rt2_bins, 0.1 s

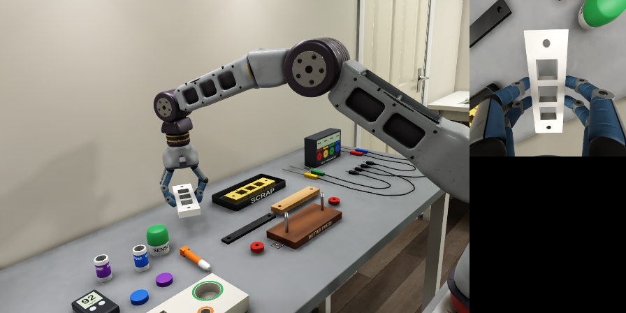R 983 204 77, 0 0 -100, 50 87 0, 48, tips 18 -32 146, 18 32 146, -18 32 146, -18 -32 146. Base. Camera 189 740 483, 70 -64 -30, -69 -72 -7

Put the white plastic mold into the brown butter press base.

0 115 120 131 126 128 116 188 128 128 128 128 128 128 128 128 128 128 128 128 128 128 128
